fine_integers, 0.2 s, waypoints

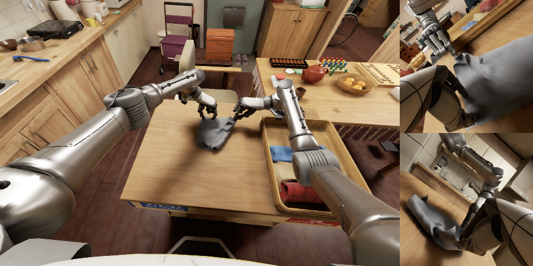R 716 -131 58, 2 52 -85, 4 85 52, 0, tips 16 38 136, 19 49 133, 7 48 68, -12 46 60. L 747 3 16, 0 -2 -100, 3 100 -2, 19, tips 15 -27 134, 16 -77 135, 7 -47 79, -11 -44 71. Base. Camera 133 4 638, 63 4 -78, 7 -100 0
71630,-13093,5844,729,30137,8462,0,1639,3827,13552,1924,4874,13349,688,4836,6801,-1159,4617,6040,74726,261,1634,-458,-31374,332,1907,1466,-2671,13396,1613,-7734,13545,713,-4663,7892,-1096,-4356,7104,0,0,0

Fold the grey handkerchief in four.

71670,-13087,5802,729,30149,8469,0,2239,8127,11354,2594,1613,11185,687,4839,6795,-1162,4624,6042,74582,393,1575,-445,-31368,340,2384,1366,-2171,13396,1656,-7764,13579,713,-4653,7930,-1094,-4361,7127,0,-8,0
